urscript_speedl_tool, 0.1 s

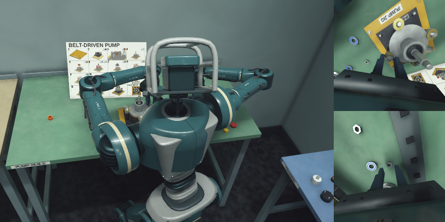R 220 1034 1192, 0 100 0, -8 0 100, 29. L -9 976 1096, 1 100 0, -86 0 52, 27. Base. Camera 1082, 5 68 73, 100 -7 0

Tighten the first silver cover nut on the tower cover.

speedl(in_tool([0.000, 0.000, 0.000, 0.00, 0.00, 0.00]), a=5) # right
rq_move(187) # right
speedl(in_tool([-0.004, 0.004, 0.005, 0.00, 0.00, -0.79]), a=5) # left
rq_move(192) # left
set_base([0.000, 0.000, 0.00])
